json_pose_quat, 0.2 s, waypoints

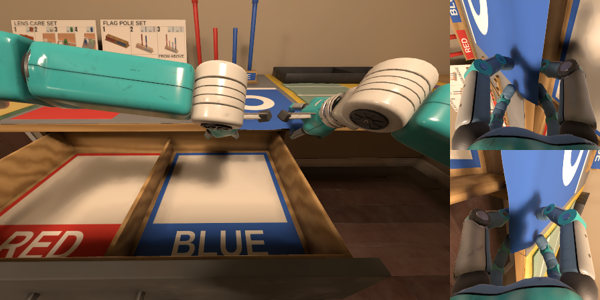R 539 -205 819, 82 1 -57, 42 -69 59, 43, tips 0 -27 123, 27 0 123, 0 29 123, -27 0 123. L 536 7 820, 83 0 -56, -40 -70 -59, 40, tips 0 25 123, 27 0 123, 0 -28 123, -27 0 123. Base. Head 0 36. Camera 165 0 1001, 81 0 -59, 0 -100 0
{"right": {"position": [0.539, -0.205, 0.819], "rotation": [0.177, 0.812, 0.352, 0.429], "gripper": 0.043, "thumb": [0.000, -0.027, 0.123], "index": [0.027, 0.000, 0.123], "middle": [0.000, 0.029, 0.123], "ring": [-0.027, 0.000, 0.123]}, "left": {"position": [0.536, 0.007, 0.820], "rotation": [0.181, -0.816, 0.340, -0.431], "gripper": 0.040, "thumb": [0.000, 0.025, 0.123], "index": [0.027, 0.000, 0.123], "middle": [0.000, -0.028, 0.123], "ring": [-0.027, 0.000, 0.123]}, "base": [0.000, 0.000, 0.000], "head": [0.000, 0.629]}

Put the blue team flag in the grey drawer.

{"right": {"position": [0.538, -0.205, 0.821], "gripper": 0.035, "thumb": [0.000, -0.022, 0.123], "index": [0.022, 0.000, 0.123], "middle": [0.000, 0.025, 0.123], "ring": [-0.022, 0.000, 0.123]}, "left": {"position": [0.535, 0.007, 0.822], "gripper": 0.032, "thumb": [0.000, 0.019, 0.123], "index": [0.022, 0.000, 0.123], "middle": [0.000, -0.024, 0.123], "ring": [-0.021, 0.000, 0.123]}}
